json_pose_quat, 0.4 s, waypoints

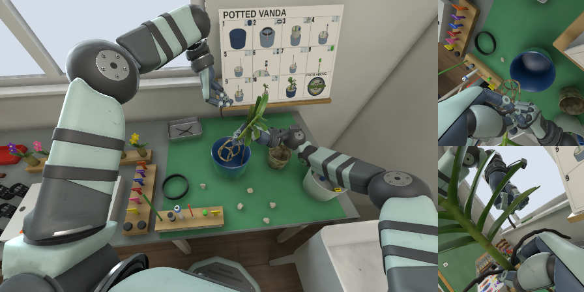R 467 60 1045, -80 60 3, 60 79 10, 0, tips 10 33 105, 15 38 104, 5 38 53, -9 37 47. L 557 96 1117, 8 -89 -45, 57 -33 75, 0, tips 13 -46 102, 21 -39 101, 3 -38 101, -8 -35 50. Base. Head 15 51. Camera 129 19 1445, 60 16 -78, 25 -97 0
{"right": {"position": [0.467, 0.060, 1.045], "rotation": [0.668, -0.187, -0.670, -0.264], "gripper": 0.000, "thumb": [0.010, 0.033, 0.105], "index": [0.015, 0.038, 0.104], "middle": [0.005, 0.038, 0.053], "ring": [-0.009, 0.037, 0.047]}, "left": {"position": [0.557, 0.096, 1.117], "rotation": [0.508, 0.807, 0.276, -0.122], "gripper": 0.000, "thumb": [0.013, -0.046, 0.102], "index": [0.021, -0.039, 0.101], "middle": [0.003, -0.038, 0.101], "ring": [-0.008, -0.035, 0.050]}, "base": [0.000, 0.000, 0.000], "head": [0.255, 0.895]}

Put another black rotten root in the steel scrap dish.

{"right": {"position": [0.468, 0.060, 1.045], "thumb": [0.019, 0.048, 0.099], "index": [0.017, 0.026, 0.098], "ring": [-0.009, 0.036, 0.047]}, "left": {"position": [0.586, 0.155, 1.057], "rotation": [0.424, 0.876, 0.220, -0.058], "thumb": [0.009, -0.040, 0.104], "index": [0.023, -0.038, 0.100], "middle": [0.003, -0.040, 0.102], "ring": [-0.008, -0.035, 0.051]}}
